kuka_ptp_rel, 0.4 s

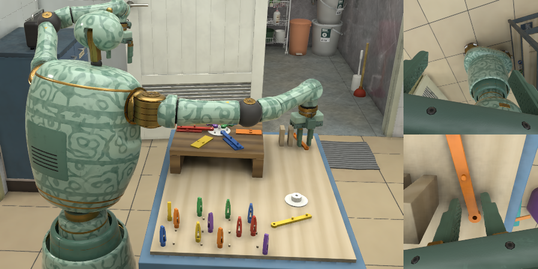R joints 99 59 -76 44 -135 113 -99, 577 -595 27, 1 0 -100, 73 -68 0, 28. L joints 144 42 -112 89 164 -124 86, 529 259 217, -10 0 -99, 0 -100 0, 110. Torso joints 185. Base. Camera -991 -1154 864, 75 49 -44, 55 -84 1

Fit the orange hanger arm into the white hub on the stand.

R: PTP_REL {A1 -0.04, A2 -0.28, A3 -0.03, A4 -0.46, A5 0.01, A6 -0.12, A7 -0.11}
R: GRIP(0.0)
